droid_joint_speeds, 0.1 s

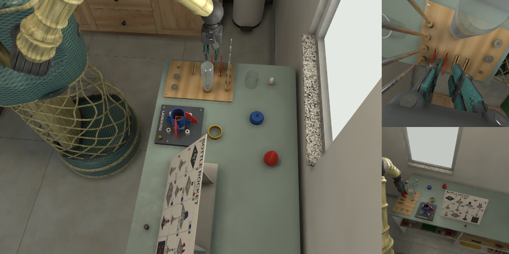R joints 141 0 6 103 -6 -39 116, 749 -169 128, -1 0 -100, -96 28 1, 26. Torso joints 595. Base. Camera 576 -1101 1236, 2 47 -88, 99 -16 -6

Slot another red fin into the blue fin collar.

[-0.04, -0.01, -0.01, 0.01, 0.01, 0.05, -0.01, 0.77, 0.012, 0.000, 0.000, 0.00]
